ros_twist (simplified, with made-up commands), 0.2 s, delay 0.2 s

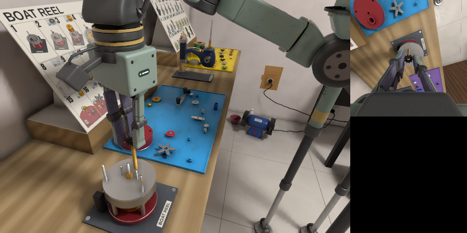R 675 239 168, 0 0 -100, -81 59 0, 21. Camera 586 512 387, 5 -84 -55, -100 -6 1

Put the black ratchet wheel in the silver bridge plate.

twist: {linear: {x: 0.000, y: 0.001, z: -0.035}, angular: {x: 0.00, y: 0.00, z: 0.00}}
gripper: {position: 0.000}
